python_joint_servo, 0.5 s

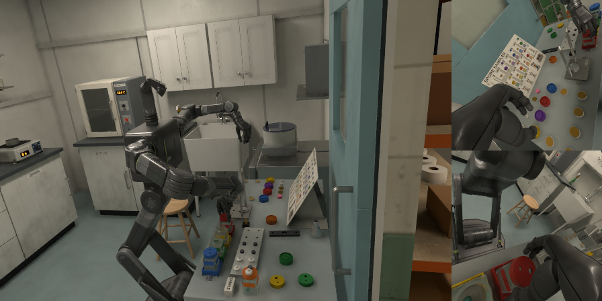R joints 83 40 -110 100 121 -57 -84, 337 -104 95, -1 0 -100, -61 79 1, 64, tips 15 7 124, 24 86 125, 6 86 125, -10 40 66, -21 39 59. L joints 69 99 -63 112 113 -62 -29, 351 416 303, 0 0 -100, -77 64 0, 27, tips 15 -26 125, 24 -67 125, 6 -68 125, -10 -40 66, -21 -39 60. Torso joints 369. Base. Camera 720 -1376 867, -25 92 -32, 97 23 -10
right.servo_j([1.453, 0.691, -1.924, 1.745, 2.108, -0.986, -1.474])
right.gripper.move(0.064)
right.move_thumb(0.015, 0.007, 0.124)
right.move_index(0.024, 0.086, 0.125)
right.move_middle(0.006, 0.086, 0.125)
right.move_ring(-0.010, 0.040, 0.066)
right.move_little(-0.021, 0.039, 0.059)
left.servo_j([1.211, 1.725, -1.097, 1.959, 1.967, -1.078, -0.509])
left.gripper.move(0.027)
left.move_thumb(0.015, -0.026, 0.125)
left.move_index(0.024, -0.067, 0.125)
left.move_middle(0.006, -0.068, 0.125)
left.move_ring(-0.010, -0.040, 0.066)
left.move_little(-0.021, -0.039, 0.060)
torso.move(0.369)
base.move(0.000, 0.000, 0.000)

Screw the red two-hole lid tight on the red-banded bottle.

right.servo_j([1.484, 0.361, -1.962, 1.545, 2.025, -1.537, -2.265])
left.servo_j([1.210, 1.725, -1.099, 1.961, 1.964, -1.075, -0.507])
torso.move(0.370)
